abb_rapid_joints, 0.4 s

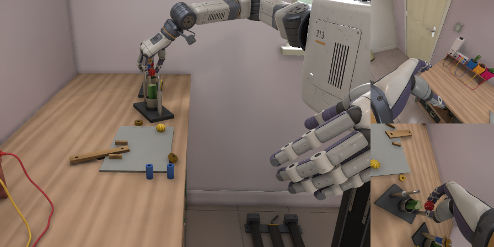R joints 66 98 -68 114 68 -52 4, 470 -523 165, 8 -37 -93, 97 25 -2, 24, tips 16 25 125, 24 64 126, 6 64 125, -10 42 59, -22 40 54. L joints 11 50 40 138 65 -98 81, 431 367 325, 53 -58 -62, -73 -68 1, 96, tips 15 12 123, 21 -106 124, 4 -106 125, -13 -107 122, -28 -104 102. Torso joints 669. Base. Camera 650 683 513, -22 -88 -42, -97 25 0
T_ROB_R: MoveAbsJ [65.6,98.1,-67.5,114.4,67.9,-52.4,3.8], vmax, fine, tool0;
T_ROB_R: g_MoveTo 24.1;
T_ROB_R: Set_thumb [15.6,24.8,124.6];
T_ROB_R: Set_index [23.8,63.6,126.0];
T_ROB_R: Set_middle [6.1,64.1,125.2];
T_ROB_R: Set_ring [-10.4,42.0,59.3];
T_ROB_R: Set_little [-21.8,40.4,53.6];
T_ROB_L: MoveAbsJ [11.5,50.1,40.4,138.3,65.0,-98.1,81.2], vmax, fine, tool0;
T_ROB_L: g_MoveTo 96.0;
T_ROB_L: Set_thumb [15.0,12.0,123.1];
T_ROB_L: Set_index [21.1,-105.7,124.2];
T_ROB_L: Set_middle [4.0,-106.2,125.3];
T_ROB_L: Set_ring [-12.6,-106.9,121.5];
T_ROB_L: Set_little [-28.2,-104.4,102.2];
Set_torso [668.8];
Set_base [0.0,0.0,0.0];

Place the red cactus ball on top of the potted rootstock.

T_ROB_R: MoveAbsJ [62.9,97.6,-70.4,113.9,64.5,-47.8,6.4], vmax, fine, tool0;
T_ROB_R: g_MoveTo 9.3;
T_ROB_R: Set_thumb [16.5,31.5,123.5];
T_ROB_R: Set_index [23.6,59.3,124.9];
T_ROB_R: Set_middle [6.0,62.8,125.0];
T_ROB_R: Set_ring [-10.6,42.1,59.2];
T_ROB_R: Set_little [-21.2,40.3,54.3];
T_ROB_L: MoveAbsJ [11.4,50.1,40.5,138.3,65.1,-98.1,81.1], vmax, fine, tool0;
Set_base [0.0,-0.1,0.0];
